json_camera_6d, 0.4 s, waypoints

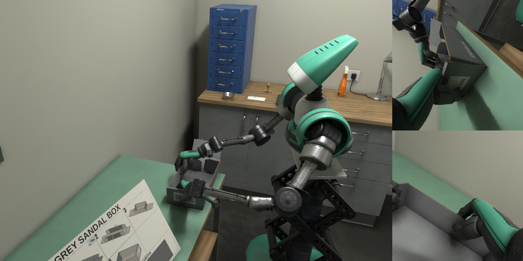R -78 203 1596, -39 89 23, -92 -39 -5, 0, tips 17 41 122, 22 53 126, 6 51 125, -12 48 122, -27 49 109. L -67 309 1435, -56 65 51, -24 46 -85, 5, tips 16 -45 124, 21 -64 123, 4 -66 123, -12 -68 121, -27 -71 109. Base. Camera 926, 2 -90 -43
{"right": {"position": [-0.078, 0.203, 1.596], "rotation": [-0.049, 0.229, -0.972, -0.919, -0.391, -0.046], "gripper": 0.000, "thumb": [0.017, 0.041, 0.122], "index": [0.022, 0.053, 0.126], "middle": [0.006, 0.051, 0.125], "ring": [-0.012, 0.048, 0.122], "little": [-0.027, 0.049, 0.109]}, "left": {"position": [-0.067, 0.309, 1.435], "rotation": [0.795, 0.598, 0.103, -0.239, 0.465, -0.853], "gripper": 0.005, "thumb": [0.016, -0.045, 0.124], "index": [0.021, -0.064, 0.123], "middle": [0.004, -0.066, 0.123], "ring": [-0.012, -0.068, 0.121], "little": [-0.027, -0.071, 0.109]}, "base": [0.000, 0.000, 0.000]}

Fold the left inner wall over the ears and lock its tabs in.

{"right": {"position": [-0.079, 0.204, 1.597], "rotation": [-0.054, 0.234, -0.971, -0.924, -0.381, -0.041], "gripper": 0.000, "thumb": [0.017, 0.040, 0.122], "index": [0.022, 0.054, 0.126], "middle": [0.006, 0.052, 0.125], "ring": [-0.012, 0.049, 0.121], "little": [-0.027, 0.050, 0.109]}, "left": {"position": [-0.067, 0.317, 1.441], "rotation": [0.786, 0.610, 0.099, -0.267, 0.480, -0.836], "gripper": 0.000, "thumb": [0.020, -0.081, 0.105], "index": [0.020, -0.056, 0.121], "middle": [0.004, -0.066, 0.122], "ring": [-0.013, -0.068, 0.121], "little": [-0.027, -0.071, 0.109]}, "base": [0.000, 0.000, 0.000]}
